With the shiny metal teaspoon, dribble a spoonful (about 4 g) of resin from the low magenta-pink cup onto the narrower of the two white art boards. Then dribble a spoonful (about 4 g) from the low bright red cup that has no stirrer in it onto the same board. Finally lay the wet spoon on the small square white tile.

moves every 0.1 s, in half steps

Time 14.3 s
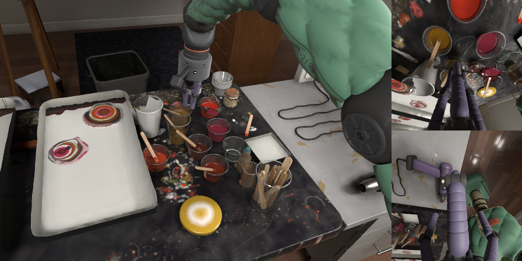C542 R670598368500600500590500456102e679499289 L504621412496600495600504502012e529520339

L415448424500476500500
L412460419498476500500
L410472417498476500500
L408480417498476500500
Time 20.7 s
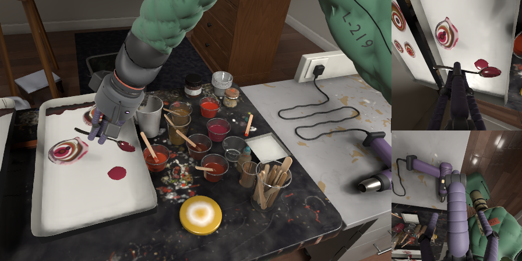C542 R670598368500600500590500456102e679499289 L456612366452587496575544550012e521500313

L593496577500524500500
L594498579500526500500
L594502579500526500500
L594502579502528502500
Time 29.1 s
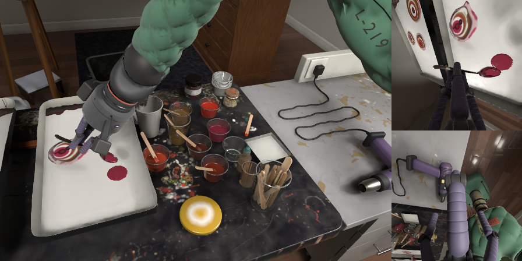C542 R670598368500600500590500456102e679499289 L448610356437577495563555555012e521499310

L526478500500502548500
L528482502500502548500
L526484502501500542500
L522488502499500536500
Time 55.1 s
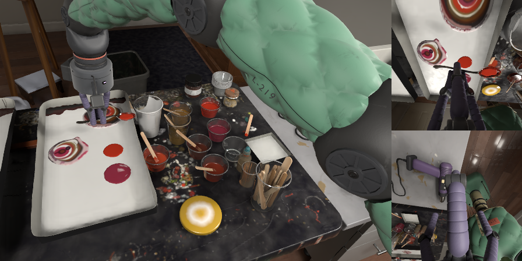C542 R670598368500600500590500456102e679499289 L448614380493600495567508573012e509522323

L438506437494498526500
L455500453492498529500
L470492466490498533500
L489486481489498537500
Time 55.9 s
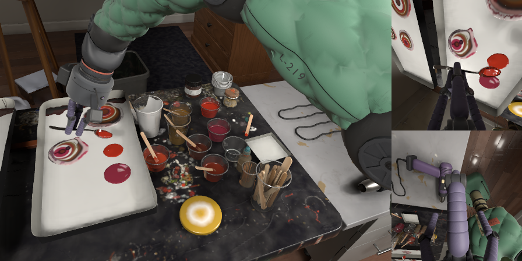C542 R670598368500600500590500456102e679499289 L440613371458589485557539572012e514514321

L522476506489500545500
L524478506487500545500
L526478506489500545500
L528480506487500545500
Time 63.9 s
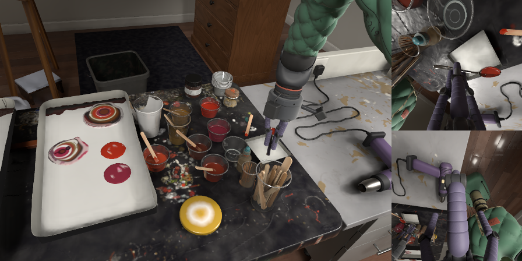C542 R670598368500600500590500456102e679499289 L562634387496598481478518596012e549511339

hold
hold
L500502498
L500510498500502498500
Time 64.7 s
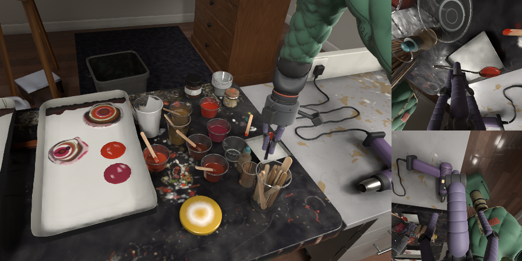C542 R670598368500600500590500456102e679499289 L562639388497598481481518597012e549514342

L500526498
L500518498
L500508498
L500504498
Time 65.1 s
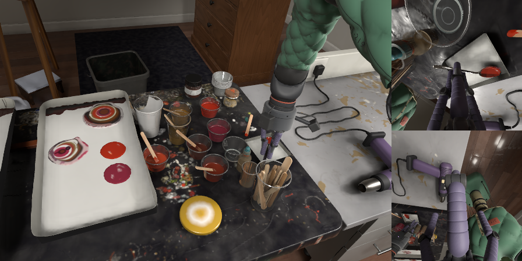C542 R670598368500600500590500456102e679499289 L562643388497598481482518597012e549517343

hold
hold
L500498496500500500512
hold
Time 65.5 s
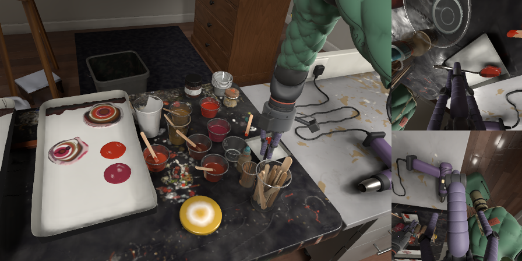C542 R670598368500600500590500456102e679499289 L562644388497598482482518597012e549517343

hold
hold
hold
hold
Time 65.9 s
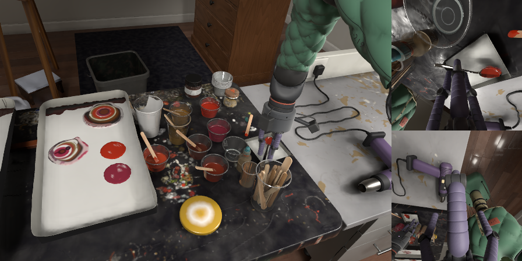C542 R670598368500600500590500456102e679499289 L562644387497598481482518597024e549517343

hold
hold
hold
L502492498
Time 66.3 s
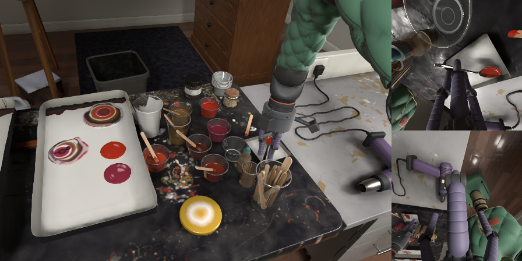C542 R670598368500600500590500456102e679499289 L562644387497598481482518597024e549517343

L502486498500500500503
L502470498
L500454498500500500514
L500434498
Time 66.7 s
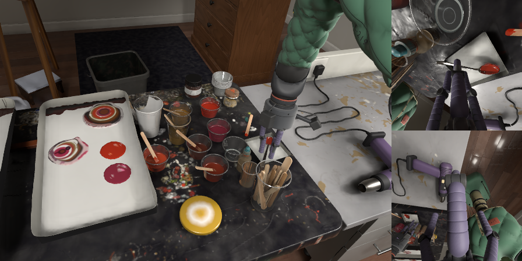C542 R670598368500600500590500456102e679499289 L562640387497598481482518597024e549515342

L500416498500500500530
L500400498
L500390498500500500516
L500392496
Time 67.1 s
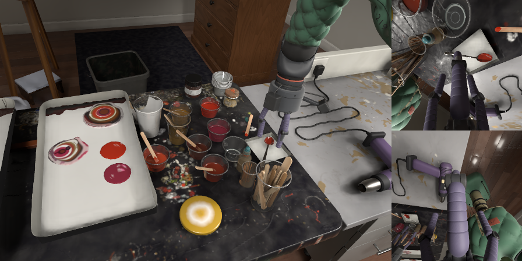C542 R670598368500600500590500456102e679499289 L562625388497598482482518597062e549506335

L500400498498500500508
L500422498
L502446498
L502470498
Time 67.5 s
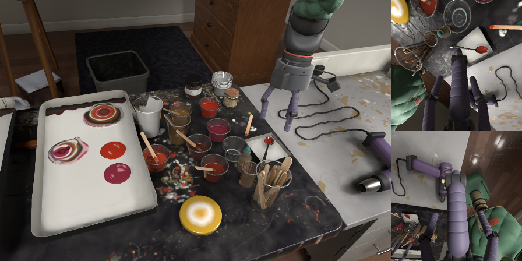C542 R670598368500600500590500456102e679499289 L562611387497598481482518597070e549499330

L500484498
hold
hold
hold
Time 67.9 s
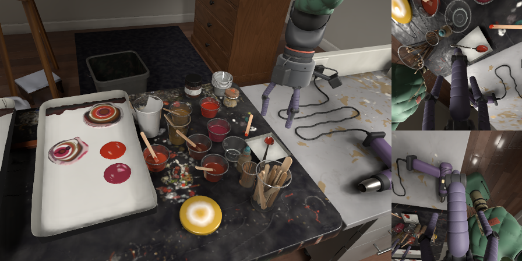C542 R670598368500600500590500456102e679499289 L562610388497598481482518597070e549499329

hold
hold
hold
hold
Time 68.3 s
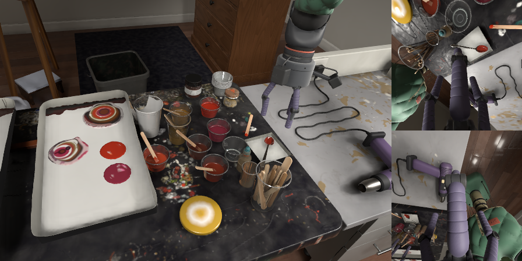C542 R670598368500600500590500456102e679499289 L562610388497598481482519597070e549499329

hold
hold
hold
hold
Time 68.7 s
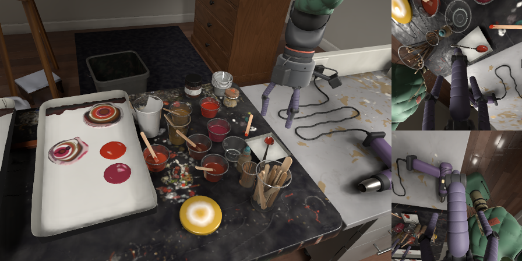C542 R670598368500600500590500456102e679499289 L562610388497598481482519597070e549499329

hold
hold
hold
hold
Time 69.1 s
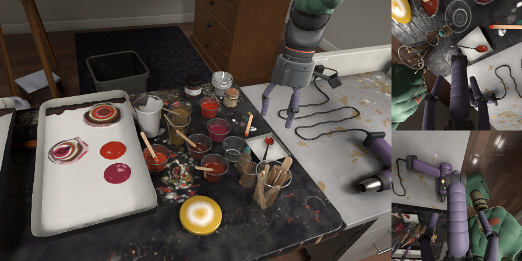C542 R670598368500600500590500456102e679499289 L562610388497598481482519597070e549499329

done
